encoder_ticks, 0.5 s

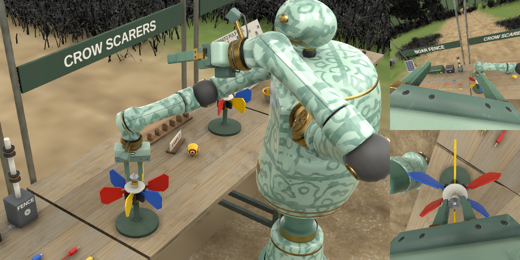R joints 64 2 -62 53 88 -112 163, 543 -44 197, 0 0 -100, 99 12 0, 28. L joints 35 110 20 130 -81 55 -14, 348 257 736, 84 -45 -32, -55 -73 -42, 110. Torso joints 470. Base. Camera 299 1385 1221, 3 -86 -51, -100 -3 0
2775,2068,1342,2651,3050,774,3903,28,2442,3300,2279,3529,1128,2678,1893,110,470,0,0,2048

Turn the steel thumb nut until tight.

2775,2070,1343,2657,3053,770,3776,41,2442,3300,2279,3529,1128,2678,1893,110,470,0,0,2048
